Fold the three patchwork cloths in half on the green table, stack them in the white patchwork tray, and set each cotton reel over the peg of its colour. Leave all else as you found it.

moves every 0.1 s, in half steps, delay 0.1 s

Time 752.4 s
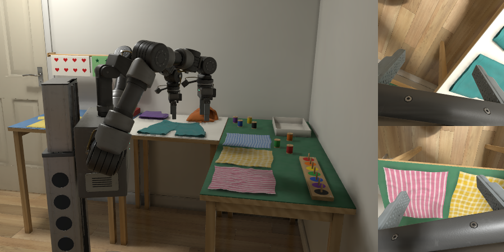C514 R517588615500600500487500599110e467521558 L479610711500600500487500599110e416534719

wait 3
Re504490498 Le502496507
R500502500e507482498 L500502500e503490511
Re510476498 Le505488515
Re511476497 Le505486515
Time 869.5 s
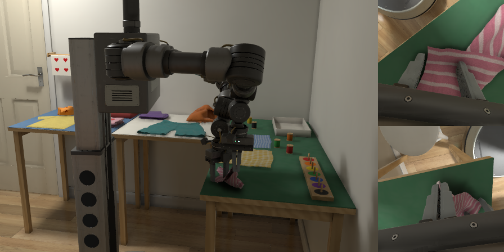C514 R543621545500600500402500517002e539523492 L532645582500600500585500553052e543549634

hold
L500504500
L500506500
hold
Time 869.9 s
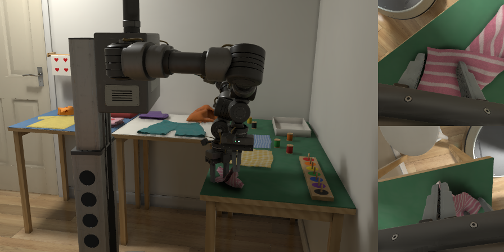C514 R543621545500600500402500517002e539523492 L532646582500600500585499553052e543549634

L499506501
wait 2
L500504500499500501496
hold
L501504501499500501492
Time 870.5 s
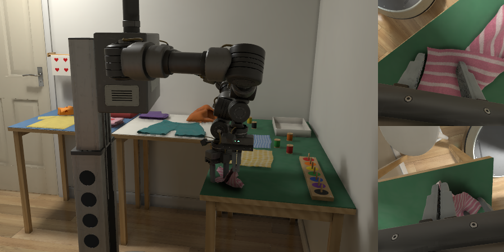C514 R543621545500600500402500517002e539523492 L532646582501600500585499553052e543549634

L503504503
L501504501499500501495
L503504503
L501504501499500501496
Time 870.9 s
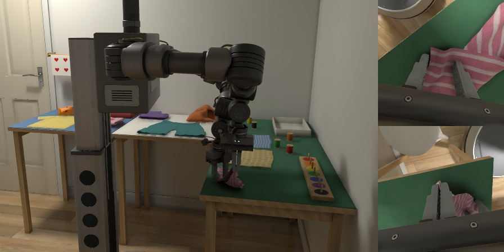C514 R543621545500600500402500517002e539523492 L533646582501600500585499553039e543549635

L503504503
L501504501499500501496
L503504503
L503504503500500503495
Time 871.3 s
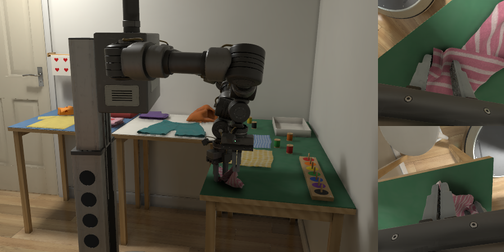C514 R543621545500600500402500517002e539523492 L533646582501600500585499553032e543549635

hold
L503504503500500500497
hold
L503504503499500501495
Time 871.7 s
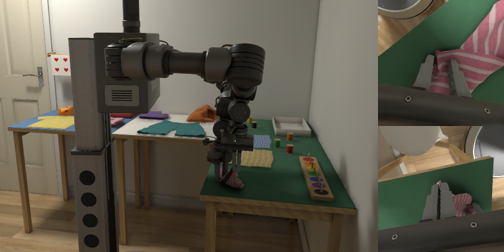C514 R543621545500600500402500517002e539523492 L534646583501600500585499553024e543549635

L504504504
L503504503499500501496
L504506504
L503504503500498500495
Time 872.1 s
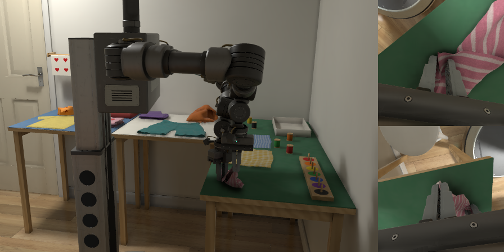C514 R543621545500600500402500517002e539523492 L534646583500600500585500552015e544549636

L504504504
L503504503500500500494
L506506505500500500494
L506504505
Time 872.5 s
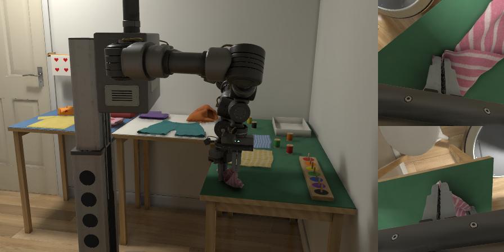C514 R543621545500600500402500517002e539523492 L535646584501600500585499553003e544549637

L506504505
hold
hold
hold
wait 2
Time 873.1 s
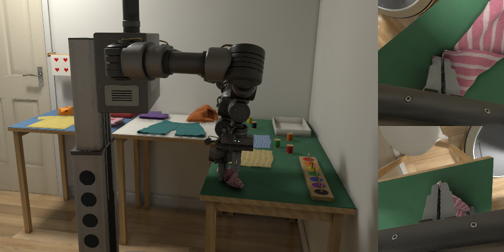C514 R543621545500600500402500517002e539523492 L535646584500600500585500553003e544549637

hold
R500498500 L503492505500504500500
R500494500 L503478508501508501500
R501490501 L502460510501512501500
R501486501 L503448511500512500500
R500480503 L506444514500514500500
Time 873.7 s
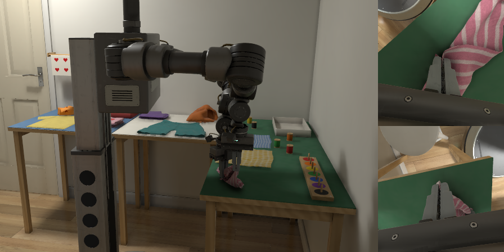C514 R544620545499600500402500517002e539523492 L536642585500600500587500549003e545546638

R500474506 L512446516500514500500
R502466510 L514448518500520500500
R502462513 L517448520500526500500e510448519
R503468511 L520450520501528501500e508436518
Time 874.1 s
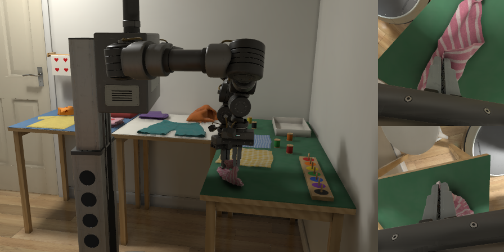C514 R544615546500600500402500517002e539518492 L538631588500600500592500538003e547536643

R502480507 L521450521501526501500e506426514
R500492503 L521450521500524500500e507432517
R500496500501500499500 L521452521500524500500e503444521
R500490503 L522450520500526500500e501452525
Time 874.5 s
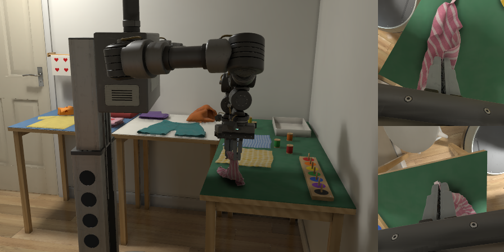C514 R544611547500600500402500517002e539516493 L542621592500600500598500521003e548523646

R502482507 L522450520500526500500
R503468511 L522450520500526500500
R508454515e499462513 L524450521500524500500
R514448518e498448520 L525452520501520501500
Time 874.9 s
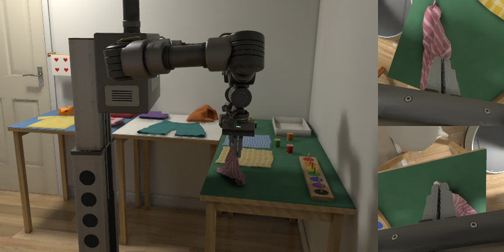C514 R545607549500600501402500517002e539512494 L547611596500600500600500505003e548515651

R517448517e496436523 L528454520500516500500
R518452516e494444522 L532456518500512500500
R519458514 L532454518500512500500
R518462513 L532454518500512500500
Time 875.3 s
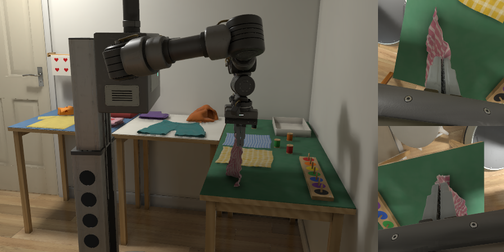C514 R548597552500600500402500517002e538502497 L552603600500600500600500494003e547508655

R518464513 L532456518500512500500
R516466512 L535456518500510500500
R516468512 L531458517500510500500
R513474509 L526464513500510500500
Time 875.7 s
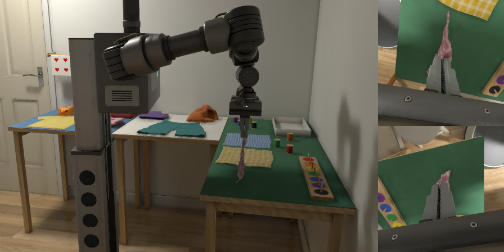C514 R551590554500600501402500517002e538498499 L559594603500600500599500487003e546502659

R507480507 L519474509
R506490502 L510486506
L503496503501502499500
R500500500
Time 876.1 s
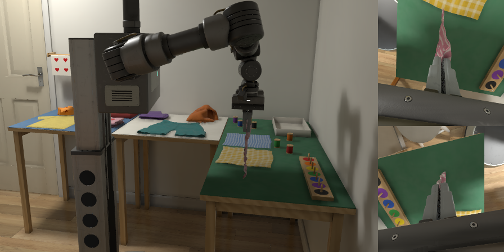C514 R553587555500600500402500517002e538496500 L562590605500600500599500483003e545499659

L500500500
hold
hold
hold
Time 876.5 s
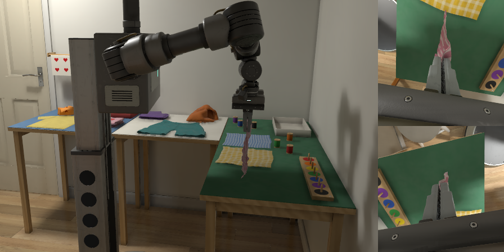C514 R553587555500600500402500517002e538496500 L562590605500600500598500482003e545499659

hold
hold
hold
hold
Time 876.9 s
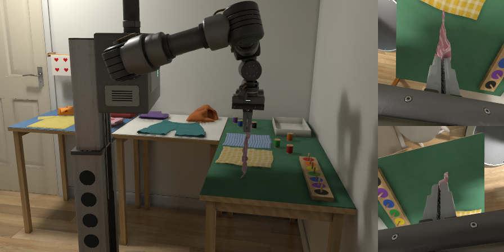C514 R553587555500600500402500517002e538496500 L562590605500600500598500482003e545499659

hold
hold
hold
hold
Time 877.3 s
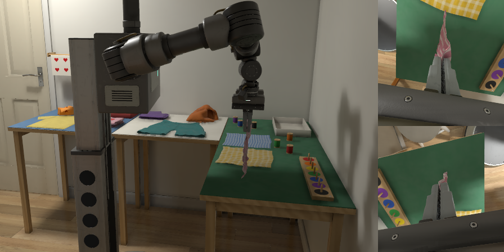C514 R553587555500600500402500517002e538496500 L562590605500600500598500482003e545499659

hold
hold
hold
hold
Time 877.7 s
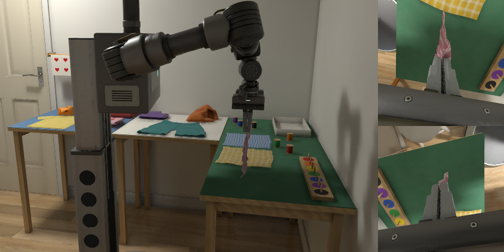C514 R553587555500600500402500517002e538496500 L562590605500600500598500482003e545499659

hold
hold
hold
hold
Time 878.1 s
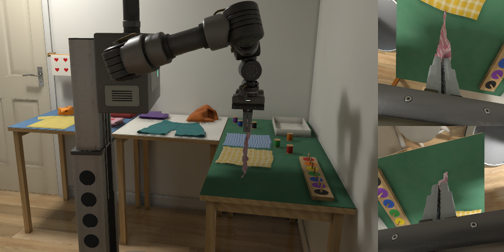C514 R553587555500600500402500517002e538496500 L562590605500600500598500482003e545499659

hold
R510496498 L511500499
R522494496 L524498497
R539492492 L538498494
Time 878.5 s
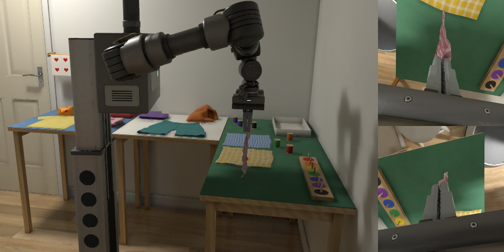C514 R554587555500600501402500517002e538496500 L563590604500600500598500482003e545499658

R549492490 L546498493
R555490490 L552498493
R553488491e501490517 L555496493
R553488491499502499500 L553496491
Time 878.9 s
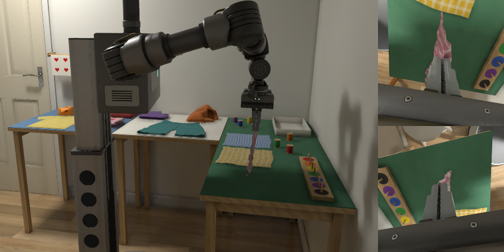C514 R563585553500600501402500517002e538495502 L572589603500600500598500482003e546500654

R553488491 L553496491
R552490490 L552498493500498500500
R555488490 L555498493
R555488490 L555498493
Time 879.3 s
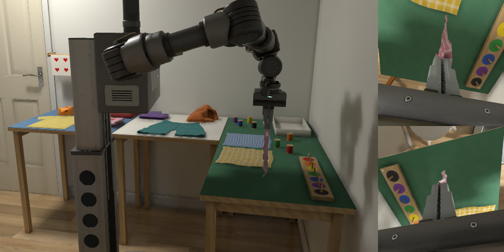C514 R572583552500600500402500518002e538495504 L581589602500600500598500482003e546501648

R553490491 L552498493
R545502492 L545508495
R532516494 L534522495
R511532497 L514536499
